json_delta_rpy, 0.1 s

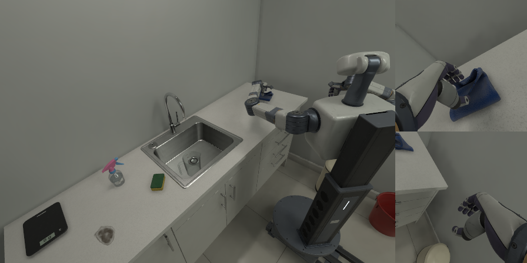R 469 -250 1043, 15 -4 -99, 96 -24 15, 42, tips 15 18 124, 21 75 125, 4 75 125, -12 76 122, -28 77 110. L 809 104 972, 30 -22 -93, -75 54 -38, 45, tips 15 -17 124, 21 -77 125, 4 -77 125, -13 -77 122, -28 -79 109. Camera -648 694 1755, 79 2 -61, -6 -99 -12

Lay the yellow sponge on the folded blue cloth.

{"left": {"position": {"x": 0.0, "y": -1.0, "z": 8.8}, "grip": 0.47}}
